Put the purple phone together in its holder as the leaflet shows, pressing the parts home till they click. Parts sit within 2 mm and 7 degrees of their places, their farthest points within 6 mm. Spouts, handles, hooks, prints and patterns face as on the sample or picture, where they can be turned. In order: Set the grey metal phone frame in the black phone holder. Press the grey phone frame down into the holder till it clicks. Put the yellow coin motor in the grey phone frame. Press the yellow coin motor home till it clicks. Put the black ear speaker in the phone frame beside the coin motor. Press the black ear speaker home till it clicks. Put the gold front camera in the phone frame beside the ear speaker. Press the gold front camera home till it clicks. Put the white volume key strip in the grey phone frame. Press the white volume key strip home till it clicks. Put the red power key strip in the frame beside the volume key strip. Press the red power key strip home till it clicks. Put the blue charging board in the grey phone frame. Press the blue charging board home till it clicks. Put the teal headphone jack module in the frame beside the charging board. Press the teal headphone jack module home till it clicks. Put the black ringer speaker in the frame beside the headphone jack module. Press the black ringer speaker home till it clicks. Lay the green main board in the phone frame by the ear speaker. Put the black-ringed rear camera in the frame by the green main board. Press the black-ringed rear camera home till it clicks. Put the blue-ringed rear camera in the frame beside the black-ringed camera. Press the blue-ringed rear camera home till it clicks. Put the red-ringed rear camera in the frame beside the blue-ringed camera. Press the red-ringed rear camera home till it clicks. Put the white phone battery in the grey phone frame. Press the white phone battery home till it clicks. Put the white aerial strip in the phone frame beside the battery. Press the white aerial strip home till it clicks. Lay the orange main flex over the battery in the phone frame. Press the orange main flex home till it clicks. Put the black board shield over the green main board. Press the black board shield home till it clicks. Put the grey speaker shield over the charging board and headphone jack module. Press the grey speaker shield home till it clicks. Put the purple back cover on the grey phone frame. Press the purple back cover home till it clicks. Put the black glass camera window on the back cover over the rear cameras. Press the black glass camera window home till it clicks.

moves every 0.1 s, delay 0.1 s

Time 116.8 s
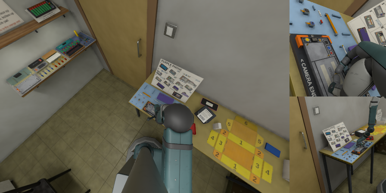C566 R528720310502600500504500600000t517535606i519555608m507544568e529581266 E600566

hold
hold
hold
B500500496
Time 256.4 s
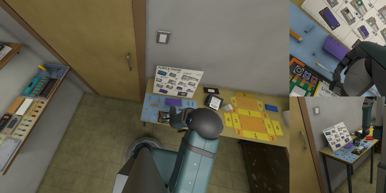C566 R562717306504600506530493595000t517539607i519552608m506544570e550580261 E600566

B541500500
B530500500
hold
hold
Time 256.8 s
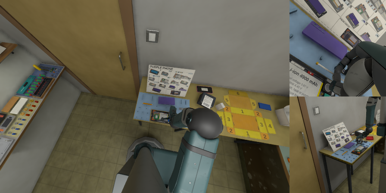C566 R560718307503600507530493595000t517539607i519552608m506544570e548580262 E600566

R496499499 B500500500
R493500493499500501500
R488501485499500502500
R479501479498499502500
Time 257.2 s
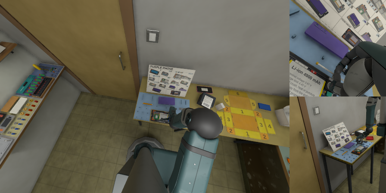C566 R558718304502600506530494595000t517539607i519552608m506544570e548580261 E600566

R472501476498498503500
R475502476498499503500
R479503478498499503500
R482504483498499502500
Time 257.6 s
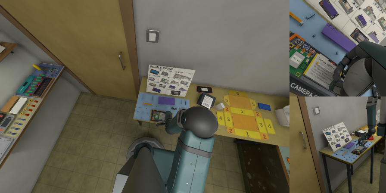C566 R549718294498600503528497596000t517539607i519552608m506544570e545578262 E600566

R486505488498499502500
R492504494
hold
hold
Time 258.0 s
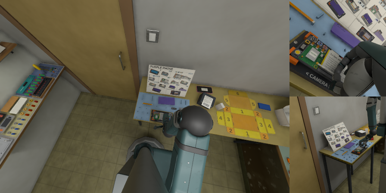C566 R544720290496600501527500596000t517539607i519552608m506544570e542579263 E600566

R500499500
hold
hold
R501502499500499499500
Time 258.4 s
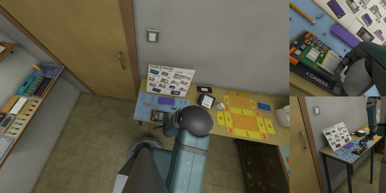C566 R544720290496600501527500596000t517539607i519552608m506544570e542579263 E600566

R502505499
R502506500
R501504500
R501502500500499499500
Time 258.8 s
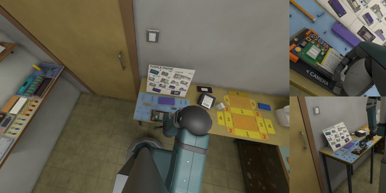C566 R545722290497600501526500596000t517539607i519552608m506544570e543581264 E600566

hold
R500500500500500500500
hold
hold
R500500500500501501500
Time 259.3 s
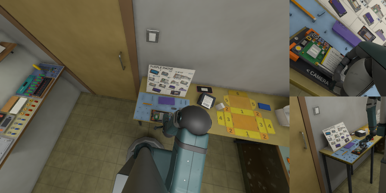C566 R545722290498600501526500597000t517539607i519552608m506544570e543581264 E600566

R501500500500502501500i500499500
R501500499500502501500t500501500
Rt500499500i500501500
R500500500t500496500i500503500
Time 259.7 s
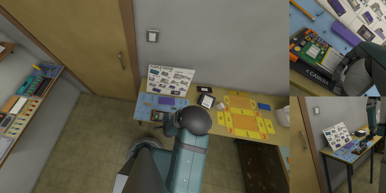C566 R545722290496600501528500596000t517539607i519552608m506544570e543581264 E600566

Rt500492501i499510500m500500501
Rt500495500m500500502
Ri499506500m500500502
Rm500500502
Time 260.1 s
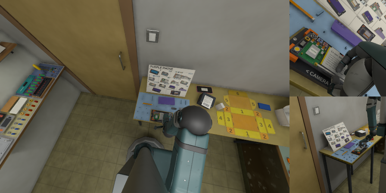C566 R545722290496600501528500596004t517532607i519560608m506544571e543581264 E600566

Rm500500502
R500498500
R500496501
R501495507502498498500
R501495514504496497500
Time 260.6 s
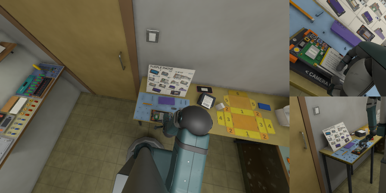C566 R545721290496600501528500596005t517532607i518562608m506543574e543581263 E600566

R501496518504496497500
R501497517503496497500
R501498510502498498500
hold
